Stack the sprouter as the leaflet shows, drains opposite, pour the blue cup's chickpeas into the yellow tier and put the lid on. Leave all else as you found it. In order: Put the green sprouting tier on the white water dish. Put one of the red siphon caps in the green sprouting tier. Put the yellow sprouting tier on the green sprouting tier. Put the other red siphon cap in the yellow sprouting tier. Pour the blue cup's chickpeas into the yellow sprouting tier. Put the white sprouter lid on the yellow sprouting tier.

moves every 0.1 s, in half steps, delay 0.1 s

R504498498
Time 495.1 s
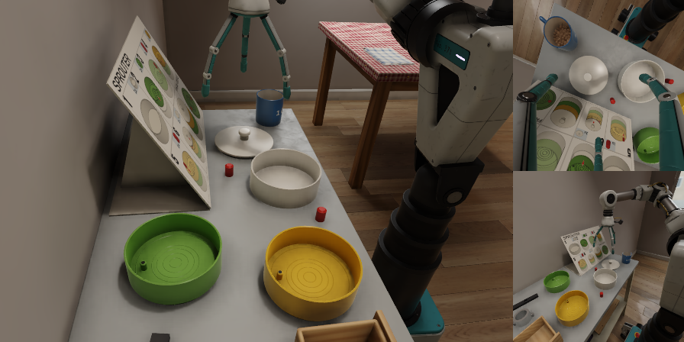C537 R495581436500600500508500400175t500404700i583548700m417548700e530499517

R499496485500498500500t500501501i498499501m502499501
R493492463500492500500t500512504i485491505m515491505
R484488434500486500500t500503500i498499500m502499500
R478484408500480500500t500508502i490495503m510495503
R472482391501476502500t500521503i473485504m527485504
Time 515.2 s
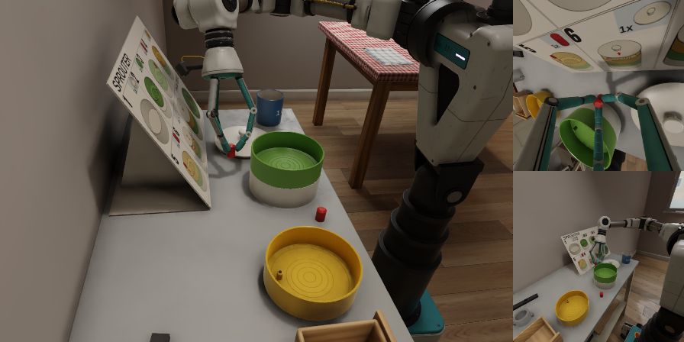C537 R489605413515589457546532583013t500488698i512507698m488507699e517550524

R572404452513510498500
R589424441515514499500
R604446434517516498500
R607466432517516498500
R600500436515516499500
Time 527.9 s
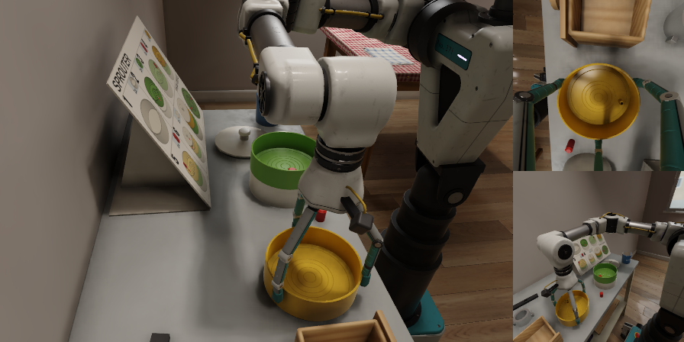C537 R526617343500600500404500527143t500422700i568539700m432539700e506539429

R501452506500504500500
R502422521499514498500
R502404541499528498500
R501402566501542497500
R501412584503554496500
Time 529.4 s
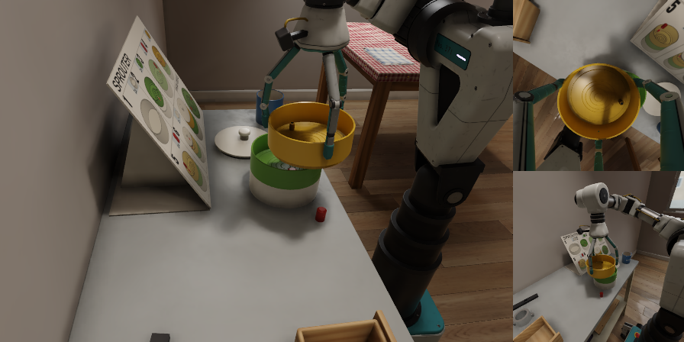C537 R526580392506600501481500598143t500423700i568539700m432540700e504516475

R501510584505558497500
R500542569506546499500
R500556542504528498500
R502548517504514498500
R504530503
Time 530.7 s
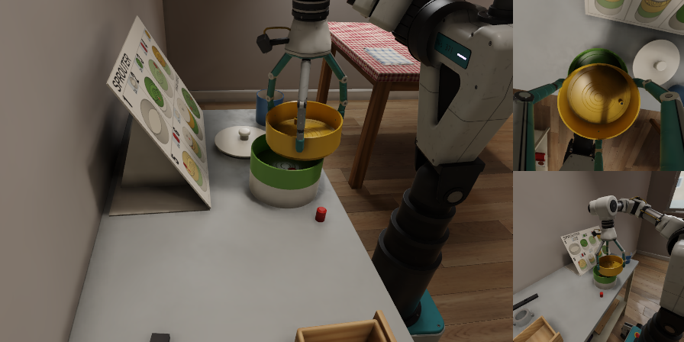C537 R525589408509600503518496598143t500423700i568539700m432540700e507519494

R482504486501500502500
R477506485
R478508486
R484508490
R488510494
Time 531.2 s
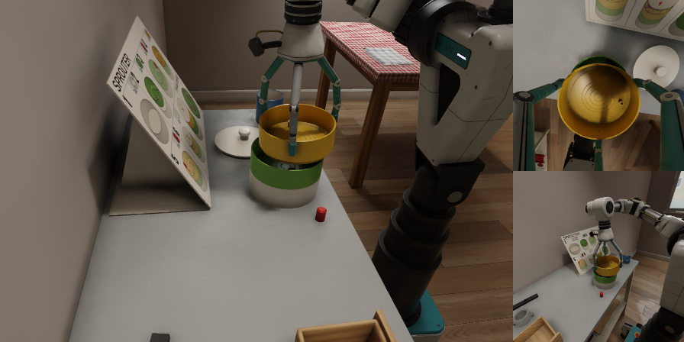C537 R521590406508600503518495598143t500423700i568539700m432540700e506520492

R493508495
R494504496
R495500494
R495498494
R496500495
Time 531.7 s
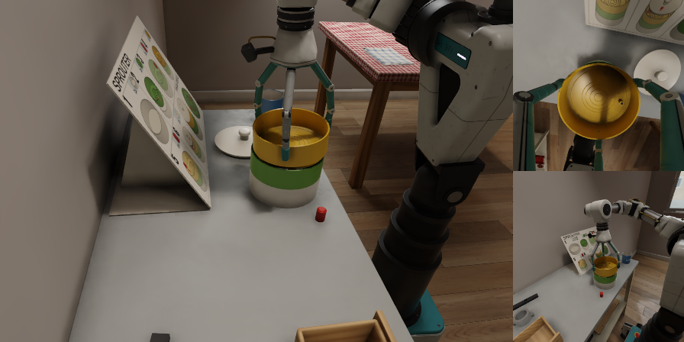C537 R519592405508600503518495598143t500423700i568539700m432540700e506521491

R496500495499500503500
R499502498498500505500
R504504498499500507500i476488502
R506506499497500508500
R506506499497500508500
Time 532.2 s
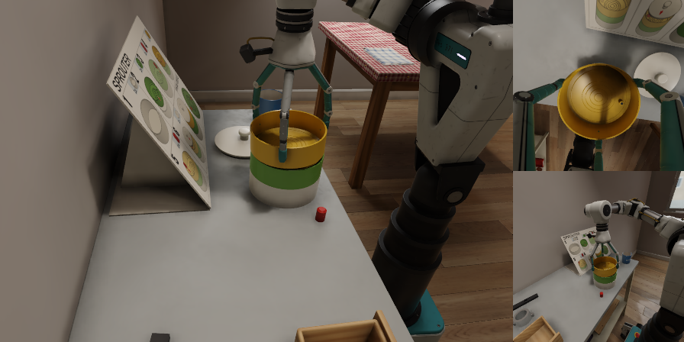C537 R518593405506600502518497598143t500423700i568540700m432540700e506521491

R507506501497500508500
R507506501497500508500e506492513
R506504499
hold
hold
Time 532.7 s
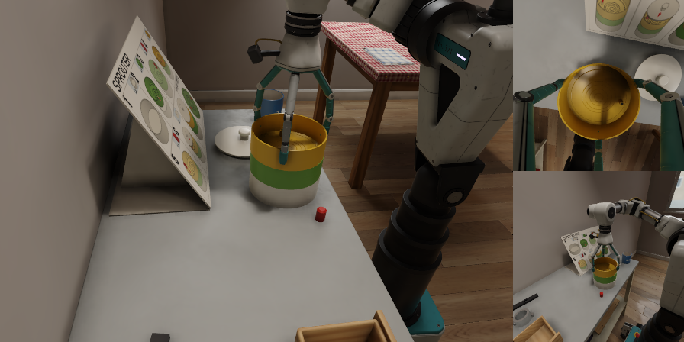C537 R518595405500600500518500598143t500423700i567540700m432540700e506520492

hold
Rt500508501i488493502m512493502
Rt500501500i500500501m500500501
Rt500499500i501501500m499500500
Rt500499500i501501500m499501500
Rt500498500i501501500m499501500
Rt500497500i502501500m498501500
Rt500492500i506503500m494503500
hold
Rt500495500
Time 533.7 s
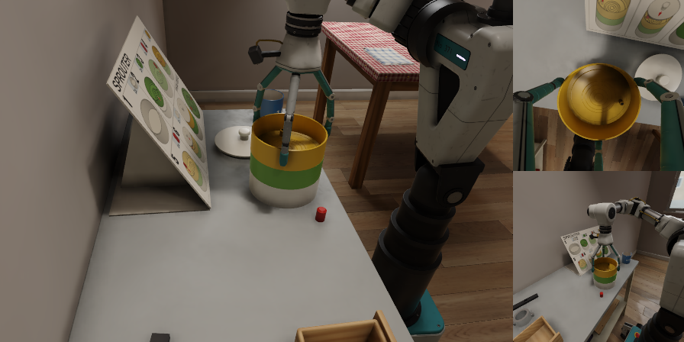C537 R519595405500600500518500598155t500417700i573543700m427542700e506520492

hold
R504486498
R504462498
R501444497
R501442497
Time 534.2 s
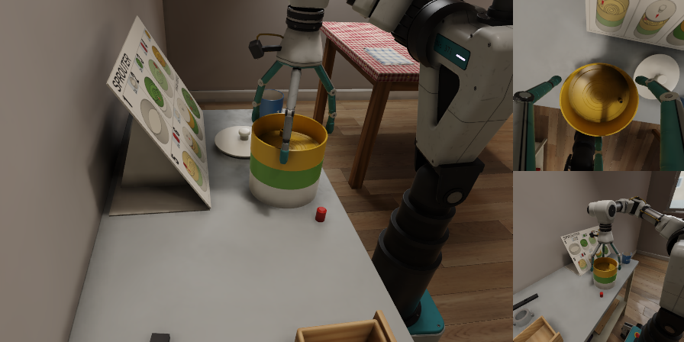C537 R519593405500600500518500598164t500411700i576545700m424544700e507519493

R502454499
R502472499
hold
hold
hold
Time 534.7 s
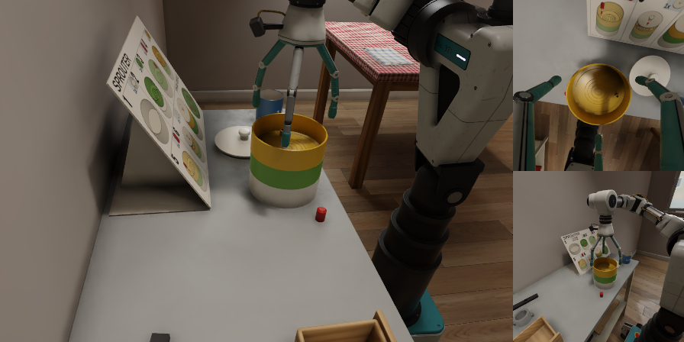C537 R518584405500600500518500598164t500411700i576545700m424544700e508515493

hold
hold
R503498496
hold
R503500496
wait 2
R504480494503492501500t500505500i497498500m503498500
R506462490504482500500t500511500i492495500m508495500
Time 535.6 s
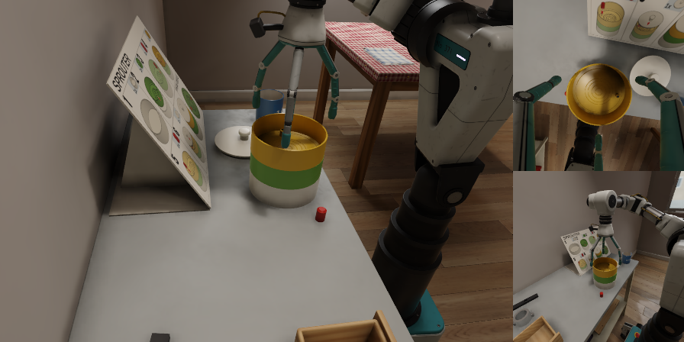C537 R519584405500600500518500598163t500412700i576544700m424544700e508515492

R511458481506464499500t500511499i491495499m509495499
R515470477510450497500t500511499i492495499m509495499
R517484472512440497500t500512500i491494500m509495500
R516492470512438497500t500514500i490494500m510494500e489500450
R516496470511436495500t500513500i490494500m511494500e492500446
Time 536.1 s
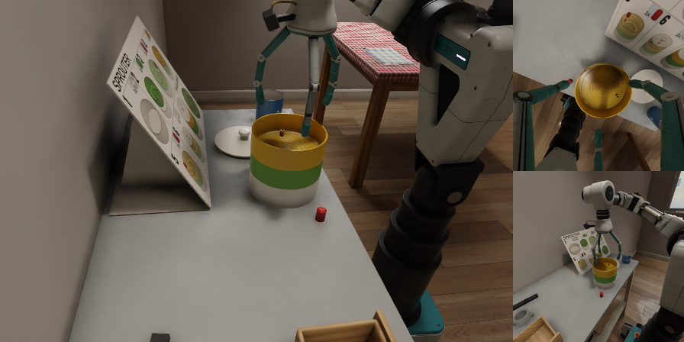C537 R521578401500600507485493599127t500432699i561535700m439536700e507513485

R517496472513436494500t500513500i490494500m510494500e491504444
R517496472512436492500t500513500i490494500m510494500e494500447
R517498472512436492500t500513500i490494500m510494500e504482449
R517498472511436490500t500512500i490494500m510494500e504484454
R519496471513436489500t500512500i490494500m510494500e507480450
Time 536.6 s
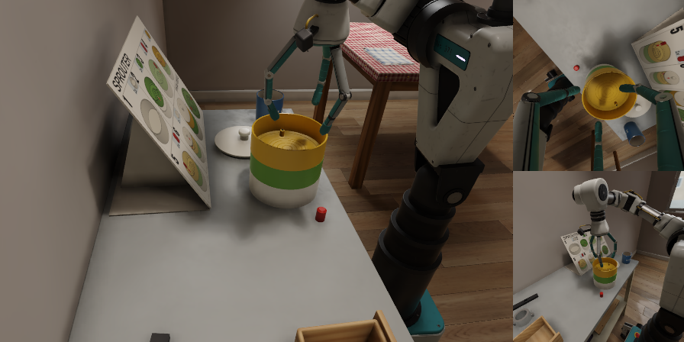C537 R524578396500599515443488581090t500452699i547527699m454527699e506512472

R517498472512436488500t500512500i490494500m510494500e509482449
R517498472511436486500t500512500i489494500m510494500e516472450
R517498472510436484500t500511500i489494500m510494500e515476453
R517498472512438483500t500505500i489494500m510494500e517476452
R517498472512438483500t500504500i489494500m511494500e516480450
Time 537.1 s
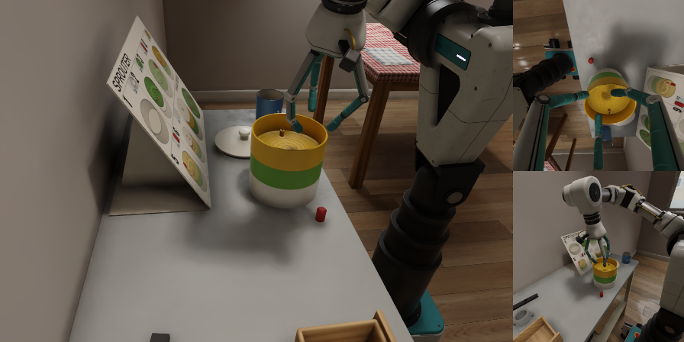C537 R528577390501597525408491538048t500473699i528516700m471516700e509506460

R517498472512438483500i498499499m502499499e520476450
R519496471511438481500t500510498i492495497m508496497e519482451
R519498471512438479500t500499500i499499500m501500500e520484450
R517498472511438477500t500504499i491495499m509495499e519488451
R517498472511440477500t500497502i502501502m498501502e523484451
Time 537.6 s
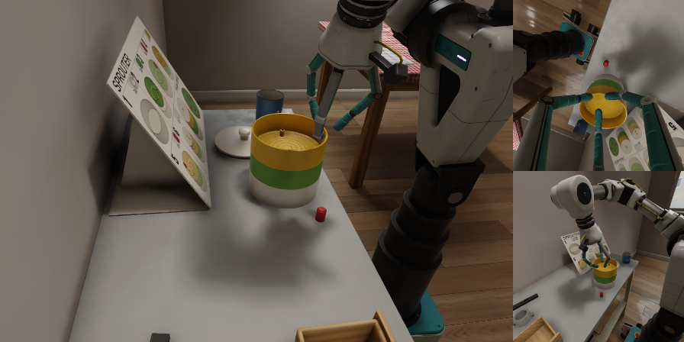C537 R531577385500594533400502495029t500480698i518510698m481511698e513501448

R517500472511440477500t500503500i498499500m502498500e520492450
R517508472512442474500t500498501i504502501m497501501e521494447
R516536472512444474500e514508447
R516568474510448475500e501532446
R513600480507462483500e486556453
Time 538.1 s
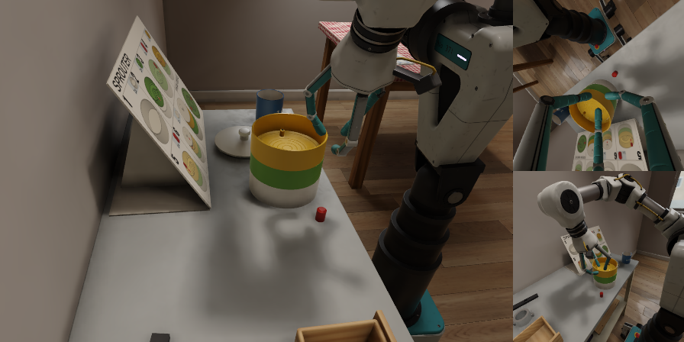C537 R535580379501590543418525449031t500478700i519511699m481511699e518499436

R507618488504476489500e478566464
R505620493502488495500e478564473
R505614497e478566477
R504592500e478562486
R503566501e483548493
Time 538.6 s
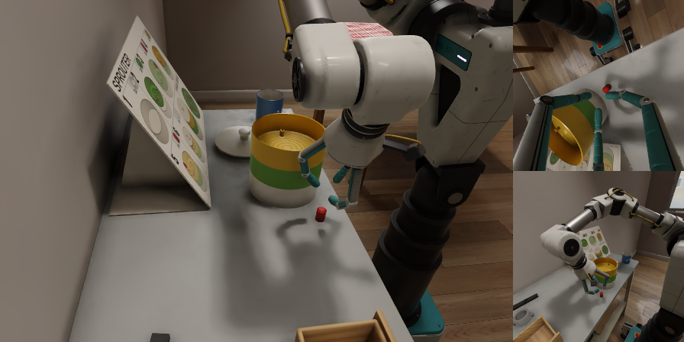C537 R536605377501589546429533438031t500478700i520511699m481511699e515512427

R502536499e490526498
R502516499e494514501
hold
hold
hold
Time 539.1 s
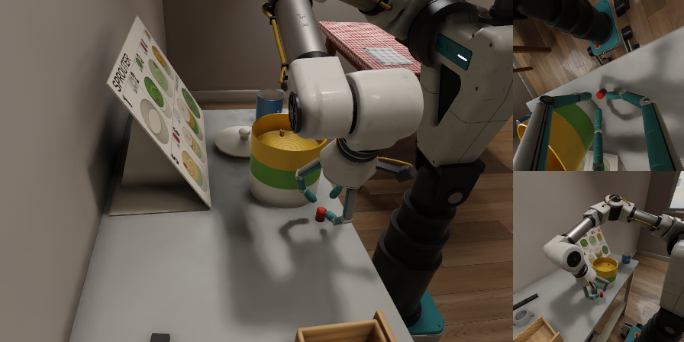C537 R536612377501589546428532438031t500478700i520511699m481511699e513519426

hold
hold
hold
R503498501
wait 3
R502516508
R503532514
R503544516
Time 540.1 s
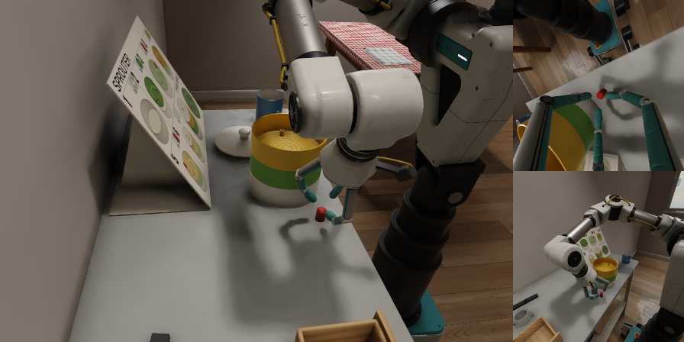C537 R536612378501589545428532438031t500478700i520511699m481511699e512519426

R503542510
R503528505
hold
hold
hold
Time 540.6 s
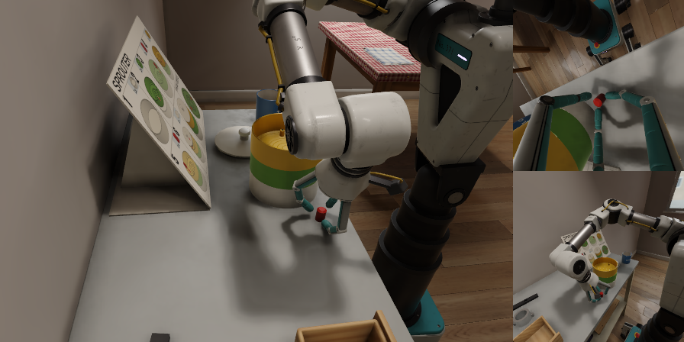C537 R536621380501589546428532438031t500478700i520511699m481511699e511523426

Rt500503500i498499500m502499500
Rt500509500i493496500m507496500
Rt500512500i490494500m510494500
Rt500501500i498499500m501500500
Rt500505497i493497497m507496497
Rt500512495i485492493m515491493
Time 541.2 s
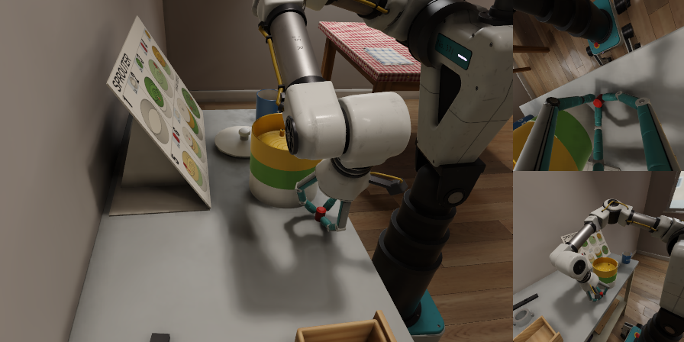C537 R536621380501589545428532438018t500486700i514508700m486508700e511523426

Rt500518493i478488490m522488490
Rt500515495m522488491
R502494499i480489492
R502474499
R502446499m521487491
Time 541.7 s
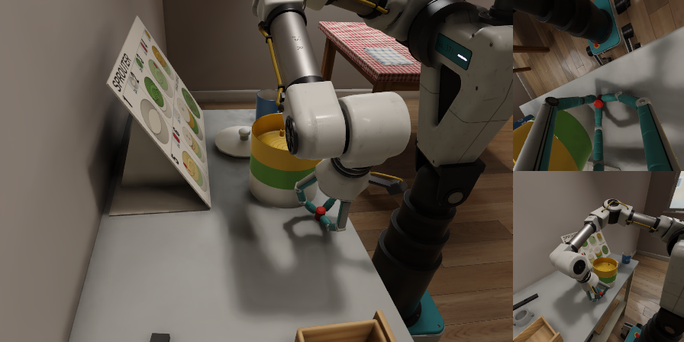C537 R536621380501589546428532438013t500489698i512507698m488507699e511523426

R502414499e511450517
R501388502
R499374507500498500500
R495370518497498499500
R483378539496494500500e505436571
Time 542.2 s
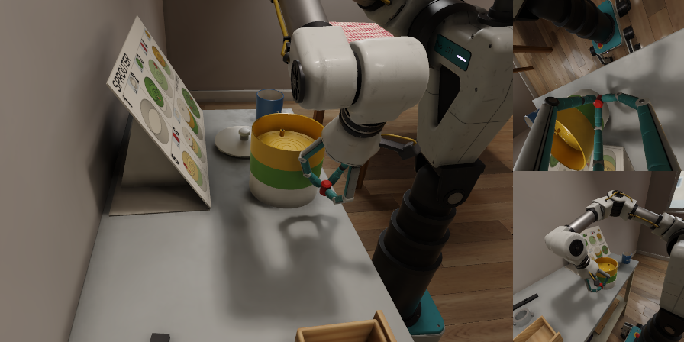C537 R536602380500589545429532438013t500488698i512506698m487507699e513513431

R471392563492492502500e510424595
R460412586490490503500e514422620
R454430602488488503500e508442641
R448448612486486503500e501470653
R446466613486486503500e498494657
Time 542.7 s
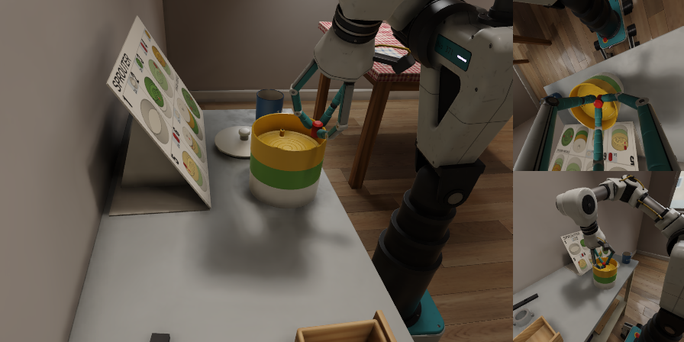C537 R528579395497592538432526431013t500488698i512506698m487507699e515497453

R450500604488486503500i480491492m522488490e496514642
R459532589491488504500e493530614
R473548555495492503500e490532571
R487544524
R499530503
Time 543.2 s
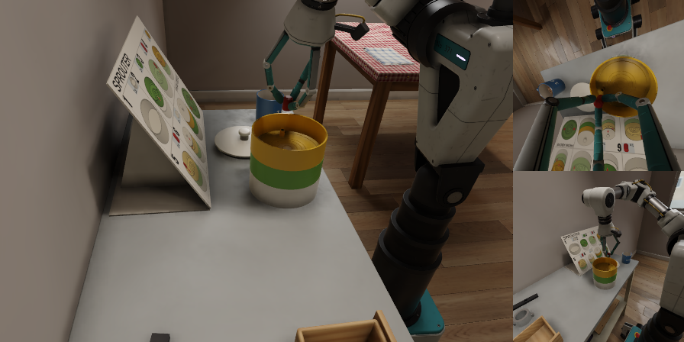C537 R517581416491596528439517423013t500489698i511507698m487507698e514499483

R501518497
hold
R502502499
hold
hold
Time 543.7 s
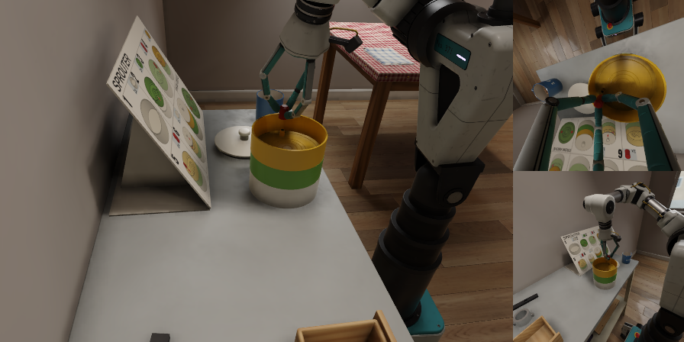C537 R516585417491595528439517422013t500489698i511507698m487507698e513501483

R504498498
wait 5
R504504498503500501500
R504508498504500503500
R504512500505500502500
R506512499506500504500
